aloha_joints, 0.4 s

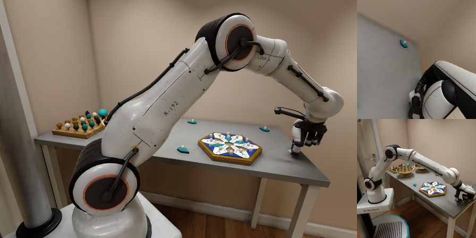R joints 25 38 77 26 42 -69, 778 -219 8, 4 2 -100, 99 15 4, 0, tips 25 51 155, 26 81 157, 9 62 101, -14 58 89, -31 56 81. Torso joints 360. Base. Camera -46 -300 361, 68 66 -32, 70 -71 3
[0.429, 0.663, 1.352, 0.454, 0.735, -1.202, 0.00, 0.025, 0.051, 0.155, 0.026, 0.081, 0.157, 0.009, 0.062, 0.101, -0.014, 0.058, 0.089, -0.031, 0.056, 0.081, 0.360, 0.000, 0.000, 0.000]

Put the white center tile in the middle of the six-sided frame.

[0.425, 0.625, 1.350, 0.411, 0.769, -1.168, 0.00, 0.025, 0.052, 0.154, 0.026, 0.079, 0.156, 0.008, 0.062, 0.101, -0.014, 0.058, 0.089, -0.030, 0.056, 0.081, 0.360, 0.000, 0.000, 0.000]
